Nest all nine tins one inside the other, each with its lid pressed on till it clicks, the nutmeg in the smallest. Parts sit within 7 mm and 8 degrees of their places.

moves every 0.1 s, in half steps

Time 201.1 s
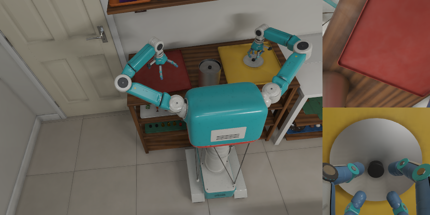C553 R638803577498600501400498495044t500472623i528500623m500529623r472500623e679744516 L474764525510599513401508511126t500590612i589500612m500410612r410500612e422734469

R499544498
R499522498
hold
R501498497
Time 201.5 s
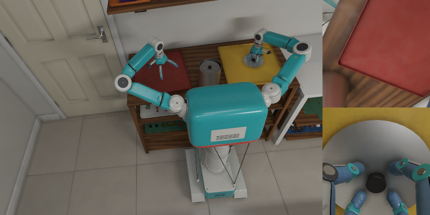C553 R638810577498600501400498495044t500472623i528500623m500529623r472500623e679746517 L475763525510599513401508510126t500590612i589500612m500410612r410500612e422734469

hold
Rt500503500i496500500m500496500r504500500
Rt500511500i489500500m500488500r512500500
Rt500511500i489500500m500488500r512500500
Rt500511500i488500500m500489500r508500500
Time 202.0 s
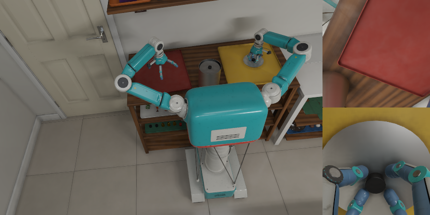C553 R638810576498600501400498495032t500478623i524500623m500523624r478500624e679746517 L474763525510599513401508510126t500590612i589500612m500410612r410500612e422734469

Rt500508497i487500495m500487494r514500494
R501498497t500517489i474500483m500473482r528500481
Rt500520486i471500479m500469477r532500477
Rm500471479
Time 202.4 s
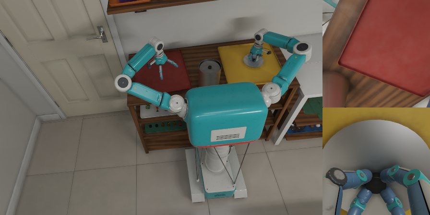C553 R638810576498600501400498495018t500484622i516500622m500516622r484500622e679747516 L474764525510599513401508510126t500590612i589500612m500410612r410500612e422734469

Rm500471479
Ri472500480
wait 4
R499494498
R499482498
R493466494
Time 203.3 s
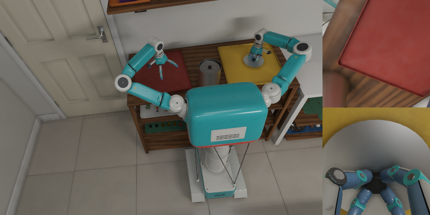C553 R638809576498600501400498495018t500484621i516500622m500516622r484500622e679746516 L475764525510599513401508510126t500590612i589500612m500410612r410500612e422734469

R472448482e492476497
R448434469t500521486i471500478m500469477r532500476e486466498
R432430459t500523483i467500473m500466472r535500471e480464500
R425432454t500526481i464500469m500463468r538500467e476468505
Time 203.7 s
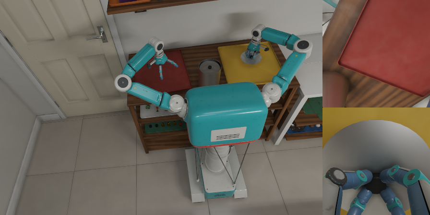C553 R628796571498600501400498495018t500484621i515500621m500516622r484500622e677740516 L474763525510599513401508510126t500590612i589500612m500410612r410500612e422733468

R423434454t500527479i463500467m500462465r539500464e470468507
R421436455e464464508
R421436453r539500465
R422436453
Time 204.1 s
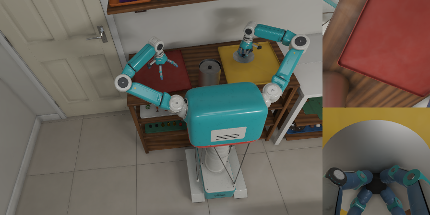C553 R613784563498600501400498495018t500485621i515500621m500516622r484500622e670732518 L474764525510599513401508510126t500590612i589500612m500410612r410500612e422734469

R423436454499500498500
R421436455
R419438454e443460505
R418442452e439460502
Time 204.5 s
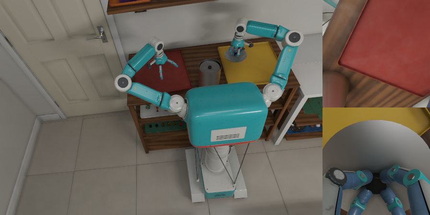C553 R593770552499600501400499495017t500485621i515500621m500516622r484500622e658724520 L474763525510599513401508510126t500590612i589500612m500410612r410500612e422734469

R414456450e435464502
R411474447
R406486447
R406494445
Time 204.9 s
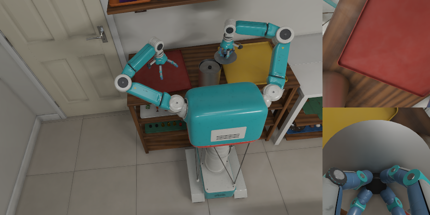C553 R574763542499600501400499495017t500485621i515500621m500516622r484500622e643718521 L474764525510599513401508510126t500590612i589500612m500410612r410500612e422733469

R406496445e419480496
R409498448e419482492
R423500454e430490493
R442504466e446494494
